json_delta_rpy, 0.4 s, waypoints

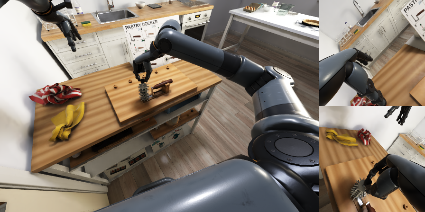R 563 -84 170, -14 12 -98, 68 73 -1, 6, tips 16 30 123, 25 61 125, 6 45 64, -13 42 57. L 770 173 280, 0 0 -100, -100 0 0, 96, tips 17 13 122, 29 -106 123, 6 -107 125, -18 -107 121. Camera 121 -23 522, 58 -19 -79, -31 -95 0

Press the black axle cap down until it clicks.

{"right": {"position": {"x": 1.8, "y": 1.2, "z": -16.9}, "grip": 0.00, "thumb": {"thumb_x": 1.9, "thumb_y": 5.7, "thumb_z": -1.3}, "index": {"index_x": -1.0, "index_y": -6.1, "index_z": -1.6}, "middle": {"middle_x": 0.0, "middle_y": 0.1, "middle_z": 0.0}, "ring": {"ring_x": 0.2, "ring_y": -0.7, "ring_z": 0.7}}, "left": {"position": {"x": 0.3, "y": 0.1, "z": -0.3}}}
